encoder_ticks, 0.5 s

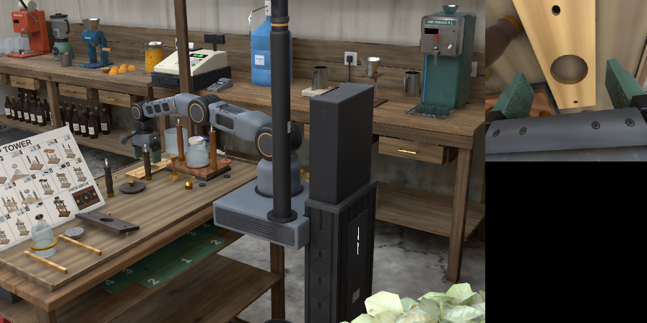R joints 4 74 31 0 75 88, 704 -39 74, 0 1 -100, 100 -2 0, 94. Torso joints 537. Base. Camera -904 1451 833, 57 -75 -34, -80 -60 -4
2089,2887,2404,2052,2898,3045,94,537,0,0,2048

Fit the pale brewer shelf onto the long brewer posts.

2089,2945,2375,2052,2870,3046,94,537,0,0,2048
